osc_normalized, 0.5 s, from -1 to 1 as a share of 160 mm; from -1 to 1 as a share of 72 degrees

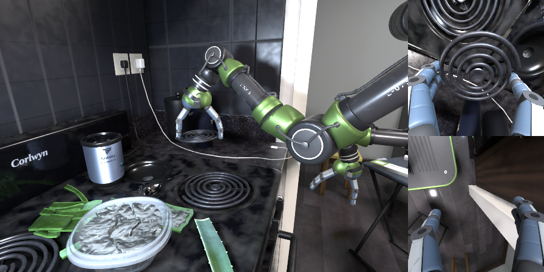R 227 -218 761, 29 1 -96, 96 2 29, 126, tips 0 -75 146, 12 74 147, -12 74 147. L 654 35 1026, -3 -1 -100, 94 35 -3, 118, tips 0 68 146, 12 -67 147, -12 -67 147. Camera 347 693 1254, 39 -87 -31, -92 -40 -3

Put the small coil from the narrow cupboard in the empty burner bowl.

[0.001, 0.002, 0.000, 0.000, 0.000, 0.000, -1.00, 0.000, 0.000, 0.000, 0.000, 0.000, 0.000, 0.000, 0.000, 0.000, 0.543, 0.327, -0.272, -0.026, 0.046, -0.014, -0.63, 0.000, 0.000, 0.000, 0.000, 0.000, 0.000, 0.000, 0.000, 0.000]
